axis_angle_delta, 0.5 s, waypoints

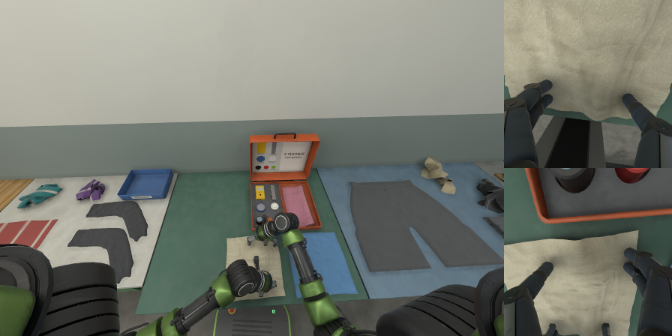R 380 -32 21, -1 6 -100, 10 -99 -6, 104, tips 0 -61 145, 12 60 147, -12 61 147. L 207 -13 20, -1 6 -100, 10 -99 -7, 103, tips 0 60 146, 12 -59 147, -12 -60 147. Base. Camera 109 6 852, 67 3 -74, 4 -100 0

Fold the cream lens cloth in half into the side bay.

right position: 0.0 -0.7 -0.3; rotation: 1.00 0.03 0.09 0.4; gripper: 10.5; thumb: 0.0 0.0 0.0; index: 0.0 0.1 0.0; middle: 0.0 0.0 -0.1
left position: 0.1 -0.4 -0.2; rotation: 0.97 0.22 -0.01 0.8; gripper: 10.9; thumb: 0.0 0.5 -0.1; index: 0.0 0.0 0.0; middle: 0.0 0.0 0.0
base: 0.0 0.0 0.0
